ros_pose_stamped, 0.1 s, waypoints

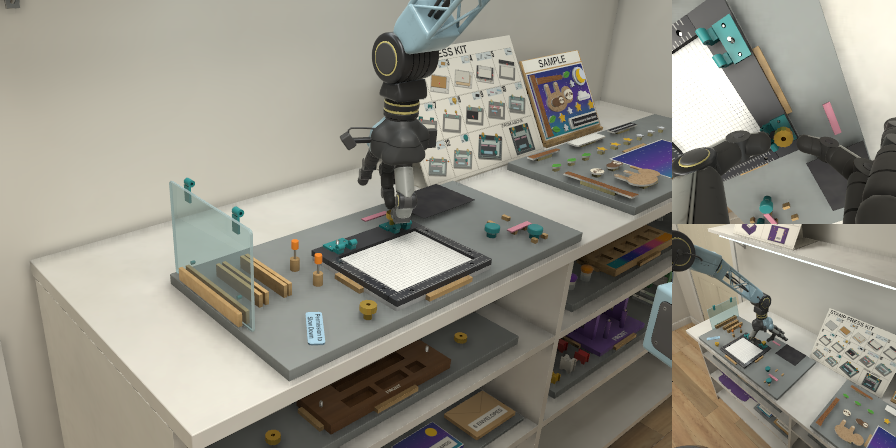R 740 236 916, 1 0 -100, 97 -23 1, 31, tips 0 -28 158, 30 125 157, 0 26 160, -30 125 157. Base. Camera -283 802 1439, 83 -37 -43, -39 -92 3
pose: {position: {x: 0.7397, y: 0.2357, z: 0.9157}, orientation: {x: 0.784, y: 0.621, z: 0.003, w: 0.002}}
gripper: {position: 0.0306}
thumb: {thumb_x: 0.0000, thumb_y: -0.0281, thumb_z: 0.1576}
index: {index_x: 0.0303, index_y: 0.1248, index_z: 0.1568}
middle: {middle_x: 0.0000, middle_y: 0.0258, middle_z: 0.1605}
ring: {ring_x: -0.0303, ring_y: 0.1246, ring_z: 0.1568}
base: {forward: 0.0000, left: 0.0000, turn_left: 0.000}

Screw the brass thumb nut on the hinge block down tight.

pose: {position: {x: 0.7401, y: 0.2355, z: 0.9164}, orientation: {x: 0.784, y: 0.621, z: 0.006, w: 0.003}}
gripper: {position: 0.0239}
thumb: {thumb_x: 0.0000, thumb_y: -0.0241, thumb_z: 0.1576}
index: {index_x: 0.0303, index_y: 0.1250, index_z: 0.1565}
middle: {middle_x: 0.0000, middle_y: 0.0208, middle_z: 0.1595}
ring: {ring_x: -0.0303, ring_y: 0.1250, ring_z: 0.1566}
base: {forward: 0.0000, left: 0.0000, turn_left: 0.001}
